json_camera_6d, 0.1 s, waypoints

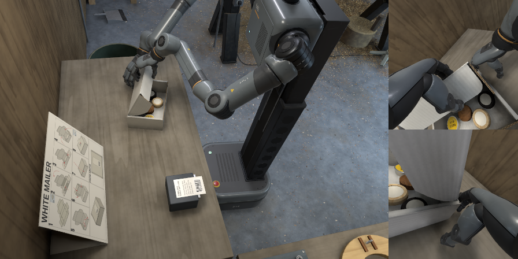R -286 -244 1503, 0 74 67, -73 46 -51, 70, tips 16 3 124, 27 90 125, 6 90 125, -16 90 121. L -220 -248 1338, -6 61 79, 100 7 3, 51, tips 17 -14 124, 27 -81 125, 6 -81 124, -16 -81 121. Base. Camera 1105, 10 -61 -79
{"right": {"position": [-0.286, -0.244, 1.503], "rotation": [0.686, 0.484, -0.543, -0.728, 0.459, -0.509], "gripper": 0.070, "thumb": [0.016, 0.003, 0.124], "index": [0.027, 0.090, 0.125], "middle": [0.006, 0.090, 0.125], "ring": [-0.016, 0.090, 0.121]}, "left": {"position": [-0.220, -0.248, 1.338], "rotation": [0.038, -0.788, 0.614, 0.997, 0.068, 0.026], "gripper": 0.051, "thumb": [0.017, -0.014, 0.124], "index": [0.027, -0.081, 0.125], "middle": [0.006, -0.081, 0.124], "ring": [-0.016, -0.081, 0.121]}, "base": [0.000, 0.000, 0.000]}

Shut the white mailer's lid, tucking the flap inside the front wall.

{"right": {"position": [-0.287, -0.243, 1.503], "rotation": [0.684, 0.487, -0.543, -0.730, 0.457, -0.509], "gripper": 0.070, "thumb": [0.016, 0.003, 0.124], "index": [0.027, 0.089, 0.124], "middle": [0.006, 0.090, 0.124], "ring": [-0.016, 0.090, 0.121]}, "left": {"position": [-0.223, -0.247, 1.338], "rotation": [0.035, -0.788, 0.615, 0.998, 0.059, 0.019], "gripper": 0.048, "thumb": [0.018, -0.015, 0.123], "index": [0.027, -0.081, 0.125], "middle": [0.006, -0.081, 0.125], "ring": [-0.015, -0.081, 0.121]}, "base": [0.000, 0.000, 0.000]}
